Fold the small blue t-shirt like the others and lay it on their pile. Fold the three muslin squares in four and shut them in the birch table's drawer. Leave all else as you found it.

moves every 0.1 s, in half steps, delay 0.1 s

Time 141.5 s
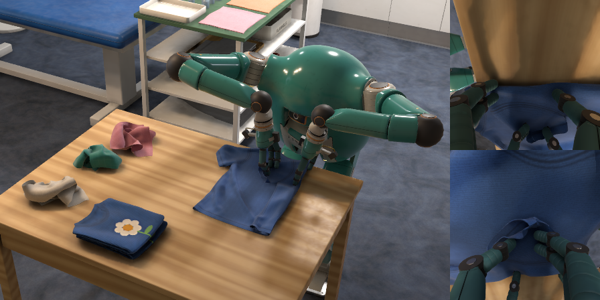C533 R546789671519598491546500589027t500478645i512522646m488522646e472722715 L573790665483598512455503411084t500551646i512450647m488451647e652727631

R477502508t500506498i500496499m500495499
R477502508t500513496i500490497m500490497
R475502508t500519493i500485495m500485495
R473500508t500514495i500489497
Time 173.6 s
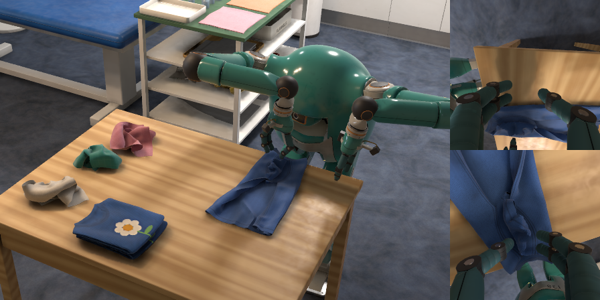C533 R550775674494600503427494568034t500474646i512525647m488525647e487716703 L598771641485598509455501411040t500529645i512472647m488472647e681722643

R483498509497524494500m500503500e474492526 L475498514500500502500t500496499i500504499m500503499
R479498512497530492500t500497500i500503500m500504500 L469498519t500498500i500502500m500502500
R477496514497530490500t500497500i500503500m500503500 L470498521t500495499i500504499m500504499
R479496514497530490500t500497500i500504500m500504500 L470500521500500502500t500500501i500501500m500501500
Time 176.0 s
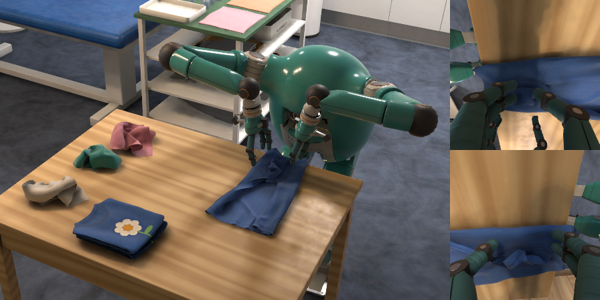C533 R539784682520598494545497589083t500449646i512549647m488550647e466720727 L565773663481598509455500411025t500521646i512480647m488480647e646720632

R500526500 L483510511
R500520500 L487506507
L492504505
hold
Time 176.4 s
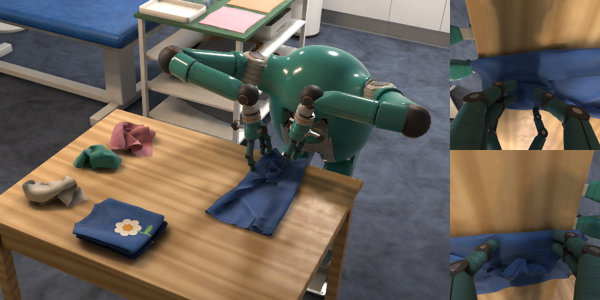C533 R538788682520598494545496589083t500449646i512549647m488550647e465722726 L562775665481598509455500411025t500521646i512480647m488480647e642720631

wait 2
R500502500
hold
R502504500
R502506500
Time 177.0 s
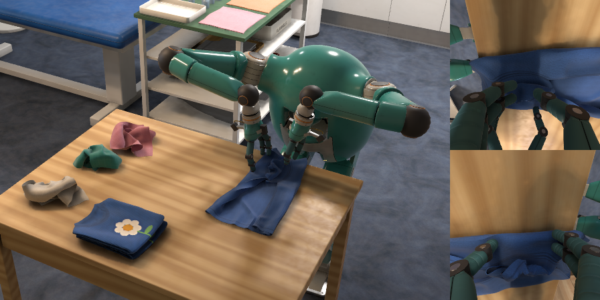C533 R539789682520598493545497589083t500449646i512549647m488550647e465722726 L562775665481598509455500411025t500521646i512480647m488480647e642720631

hold
R500504500
R502506500
R502506500
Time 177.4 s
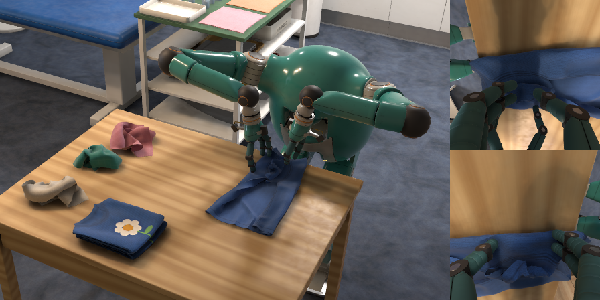C533 R539790682520598493545497589084t500449646i512549647m488550647e466723725 L562775665481598509455500411025t500521646i512480647m488480647e642720631

R500506500
hold
hold
hold
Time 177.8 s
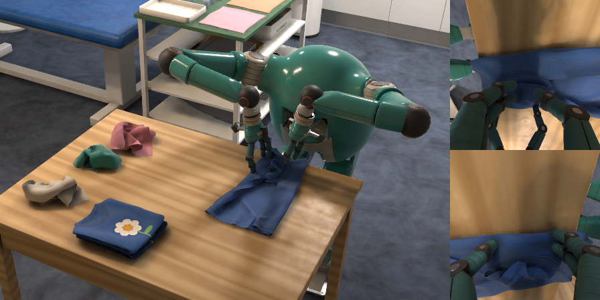C533 R539790682520598493545497589084t500449645i512549647m488550647e465723725 L562775665481598509455500411025t500521646i512480647m488480647e642720631

R500504500
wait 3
Rt500501500 L486502505502500502500
L473504512504500504500
R500506500 L460506520504500506500e466498501
L452510522505500508500
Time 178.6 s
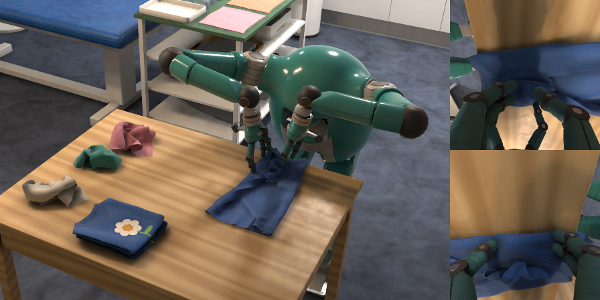C533 R539790681520598493545497589083t500449645i512550647m488550647e466723725 L558776667480597511455501411025t500521646i512480647m488480647e638721631

R500504502 L456512522507500507500
L463516517507500507500
L473518512504500506500
L483522508502500504500
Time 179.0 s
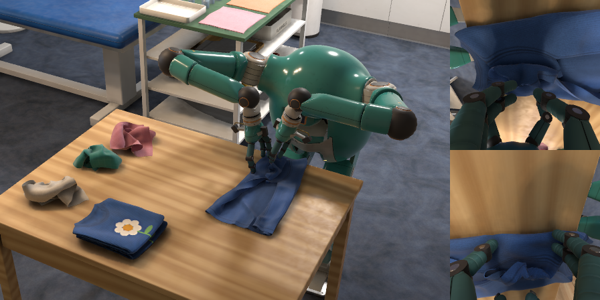C533 R539790681520598493545498589084t500449645i512550647m488550647e466723725 L549778671475596515454502411025t500521646i512480647m488480647e631723631

L488526505
Ri500501500 L492532505
L492532505
Rt500500501 L494528503
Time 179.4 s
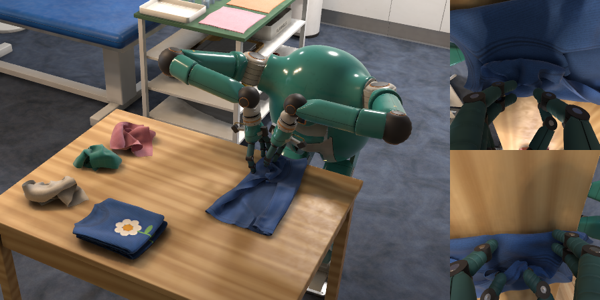C533 R539790682520598493545498589084t500449645i512550647m488550647e465723725 L547784672474595516454502411025t500521646i512480647m488480647e629727630

L498518500
L504510498
L511506493
R500506500 L521504488
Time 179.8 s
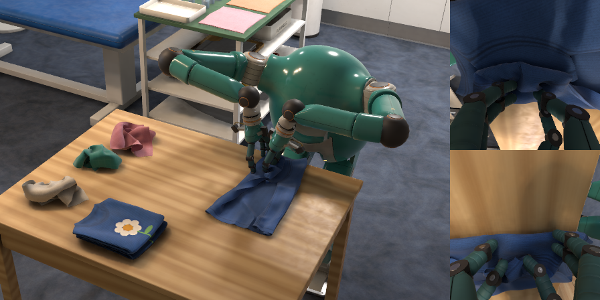C533 R539790682520598492545498589084t500449646i512550647m488550647e465723725 L547788672474595515454502411025t500521646i512480647m488480647e629728630

Rt500501500 L527502486
L531502483
L531502483
L529502484i500500499
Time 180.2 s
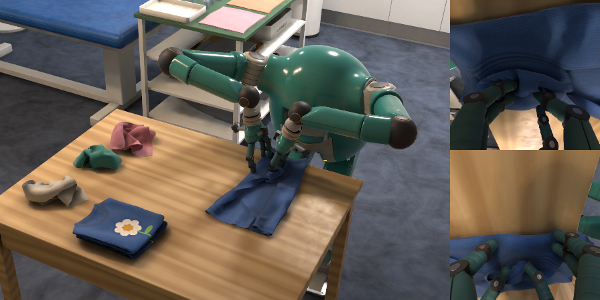C533 R539790681520598492546498589084t500449646i512550647m488550647e465723725 L552788669474595516455502411025t500521646i512480647m488480647e637729629

L527502484
L527502484
L527500484
L527500484i500500501e538492503
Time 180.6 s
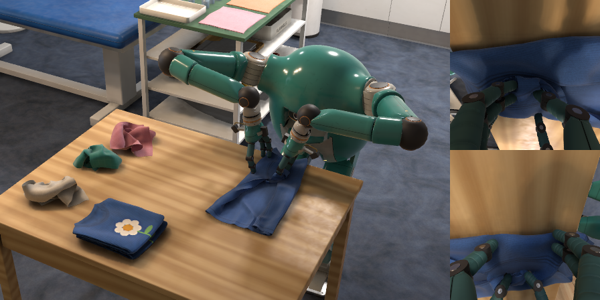C533 R539790681520598492546498589084t500449645i512550647m488550647e465723725 L558789666474595515454502411025t500521646i512480646m488480647e644729629

L529502484
L529502484
L529502484
L527500486
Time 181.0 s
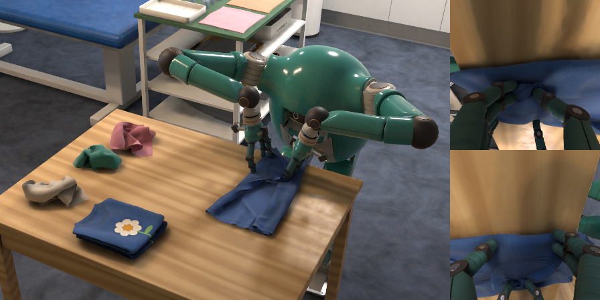C533 R539790681520598492546498589084t500449645i512550647m488550647e465723725 L565789662474595515454502411025t500521646i512480647m488480647e652729630

L523500488
L517502491
L509502493
hold
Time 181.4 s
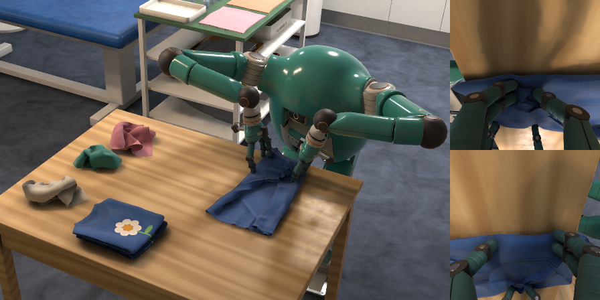C533 R539790681520598492546498589084t500449645i512550647m488550647e465723725 L569789660474595516455502411025t500521646i512480647m488480647e657729631

hold
hold
Li500500499
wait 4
R500496502t500500501 L500492500i500499501
R500486502 L500482500t500501500i500498501m500499500
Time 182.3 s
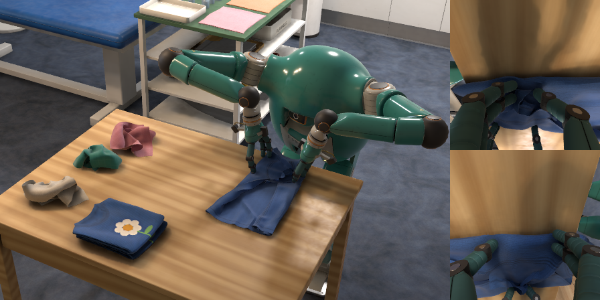C533 R539790682520598492545498589084t500449645i512550647m488550647e465723725 L569789660474595516454502411025t500521646i512480646m488480647e657729631

R500472500 L502474498
R498464498 L504470498t500502500i500498500m500498500
R498464498t500500499 L502470498t500502500
R498468498500498500500 L502472496t500503500i500497500m500497500
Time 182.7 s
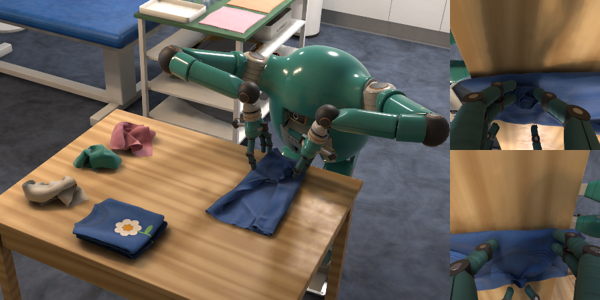C533 R539784682520598493545497589084t500449646i512550647m488550647e466720727 L570783660474595515455502411028t500523646i512478647m488478647e657726632

R494472495498488502500t500507499i500495500m500495500 L501476492t500503500i500497500m500496500
R489476489499476506500t500503500i500497500m500497500 L499480486t500503500i500497500
R480478478499470506500t500505500i500496500m500496500 L494482474498500498500t500504500i500496500m500496500
R473480466497468506500t500514499i500489499m500489499 L489484463
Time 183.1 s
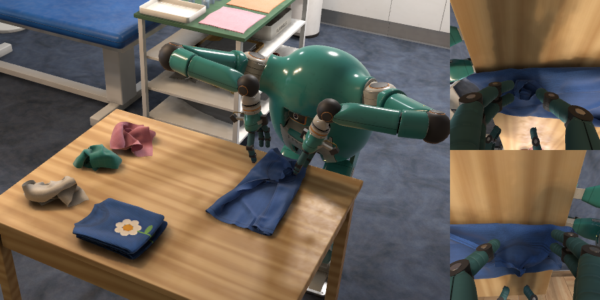C533 R537778680518598495535499594077t500453645i512547647m488547647e466719726 L570778657474595515455502411035t500526646i512475647m488475647e658725632

R466482455495466506500t500502500i500497500m500497500e507496489 L484484455498500496500t500505500i500495500m500495500
R461482447495466508500t500502500i500494500m500495500 L482486449t500503500i500497500m500497500
R457484441497466508500t500496500i500501500m500501500 L479486444496500498500t500505500i500495500m500495500
R457488439497468508500t500500501i500499500m500499500 L477490440496500498500t500503500i500497500e476492498
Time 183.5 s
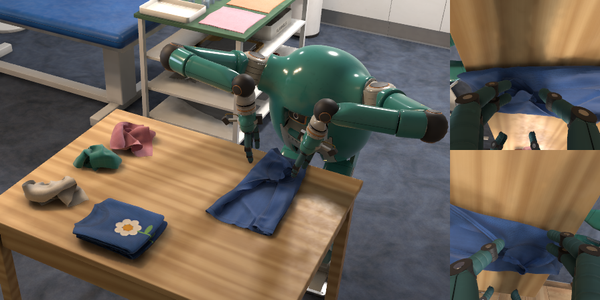C533 R529774670514599496510503599065t500459645i512541647m488541647e468719723 L566775647476596514455502411044t500531646i512470647m488470647e654725632

R459490439497468508500t500505500i500497500m500497500 L475490442496500498500t500506500i500494500m500494500e472496496
R461490441495466508500t500503500 L477492446t500503500i500497500m500497500e474500496
R463494443495466506500t500507499i500494500m500494500 L480496450498500498500t500505500i500494500m500495500
R468498449497466506500t500514497i500488498m500488498 L482498453498500496500i500497500
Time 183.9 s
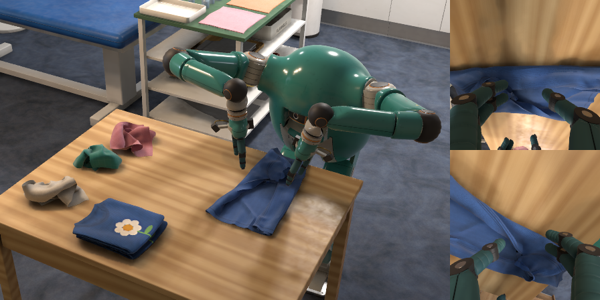C533 R520772657510599497485505599060t500461646i512538647m488538647e471721717 L562773635477597512454501411054t500536646i512465647m488465647e648724631

R472500452499466506500t500503500i500498500m500498500 L482498459t500505500i500495500m500495500
R474500454499466506500i500500501m500500501 L483500461
R476500454498466504500t500495501i500503501m500503501 L483502463t500504500i500496500m500496500
R476500454498466504500t500499500i500499500m500500501 L483502463498500498500t500504500i500496500m500496500
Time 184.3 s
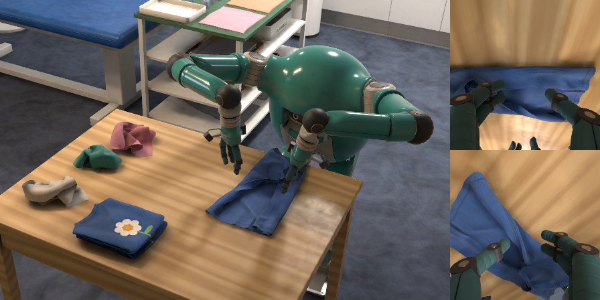C533 R514772647507600498460505592050t500466645i512534647m488534647e475723711 L558772626479597512454501411064t500541646i512460647m488460647e643725630

R474502456499466506500i500499500m500499500e524500472 L483502463i500496500
R474502456501466506500t500500501 L485504465t500504500i500496500m500496500
R476502456499466506500t500505500i500496500m500495499 L485504467500500498500
R478504456498466504500t500503500i500497500m500497500 L485506467t500504500i500496500m500496500
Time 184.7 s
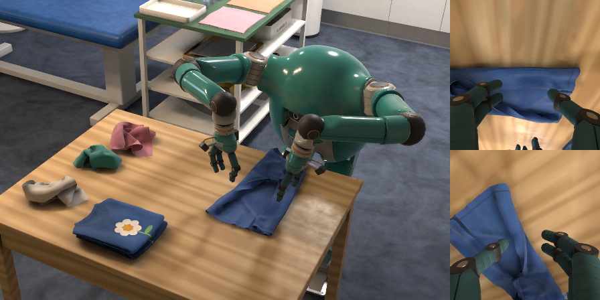C533 R509772637504600500438503579050t500466646i512533647m488533647e480724705 L555773618480597511454501411072t500545646i512456647m488456647e637726630

R476504458498466504500t500509498i500493499m500493499 L483506467
R478504458501466506500t500502500i500498500m500498500 L485508467t500504500i500496500m500496500
R480506458501466506500t500505499i500496499m500496499 L485508469500500498500
R480506460498468504500t500499501i500500501m500500501 L485510471i500497500m500497500
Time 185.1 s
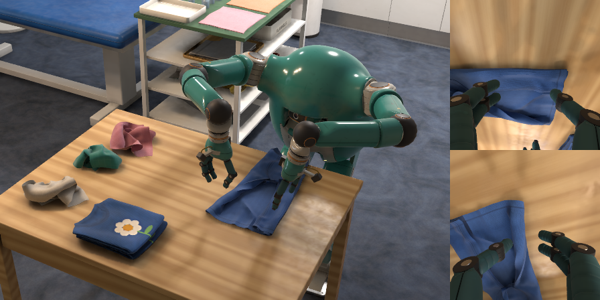C533 R504773628501600501421501561039t500472645i512528646m488528646e488726698 L551774611481597512454502411080t500549646i512452647m488452647e631728630

R483506467498474504500 L486510477
R486504477498480504500t500498501 L491508485
R495502488 L497504492
Rm500500499
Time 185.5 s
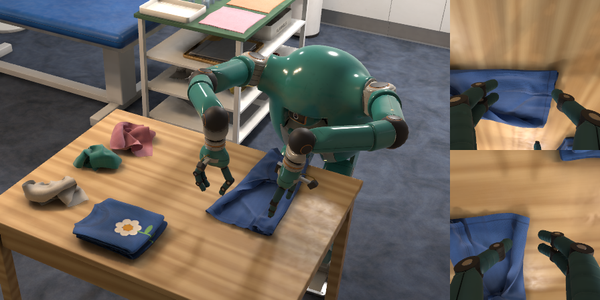C533 R500774622499600500411499546040t500471646i512528647m488528647e493727694 L549776607482598512454502411083t500550646i512450647m488450647e627729630

R500500500500498500500
hold
R500500500500500500500
Ri500499499
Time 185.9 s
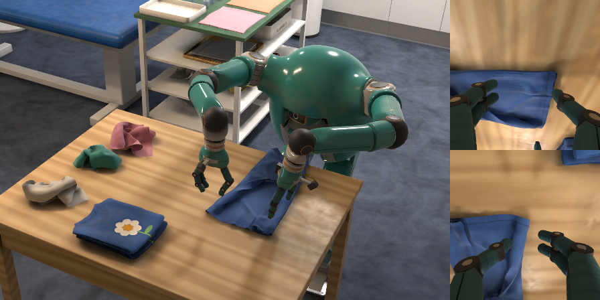C533 R500774621499600500411499545040t500471646i512528647m488528646e493727694 L549776607482598512454502411083t500550646i512450647m488450647e628729630

R498504502497502494500 L498504500
R494508504495504486500t500501500 L496508500
R491516509492508479500t500504499i500497500m500498500 L494514503
R491520509490510475500t500502500i500498500 L492516503502500500500
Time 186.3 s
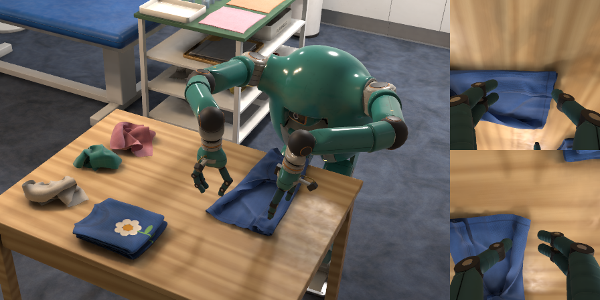C533 R500776622508600497412508548037t500473645i512527646m488527646e488729697 L548778607482598512454502411083t500550646i512450647m488450647e627730630

R493520509487510471500t500507498i500495499m500495499 L494518503502500502500
R495520506487510471500t500501500i500499500m500498500 L494518503502498502500
R495522506487510471500t500505499i500496500m500497500 L496520502
R496524504490510473500t500498501i500501501m500500501 L496522502502500502500
